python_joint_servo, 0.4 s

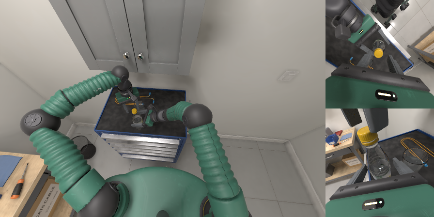R joints -23 60 4 91 100 46 32, 506 239 105, 9 86 -50, 100 -10 0, 90. L joints 57 66 92 98 113 -88 -107, 505 238 230, 0 0 -100, -53 85 0, 55. Torso joints 824. Base. Camera 107 11 840, 57 6 -82, 11 -99 0
right.servo_j([-0.405, 1.042, 0.077, 1.589, 1.747, 0.800, 0.565])
right.gripper.move(0.090)
left.servo_j([0.988, 1.157, 1.599, 1.711, 1.977, -1.539, -1.864])
left.gripper.move(0.055)
torso.move(0.824)
base.move(0.000, 0.000, 0.000)

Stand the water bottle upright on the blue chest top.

right.servo_j([-0.328, 0.928, 0.030, 1.753, 1.709, 0.889, 0.521])
left.servo_j([1.224, 1.093, 1.756, 1.974, 1.918, -1.417, -1.785])
torso.move(0.825)
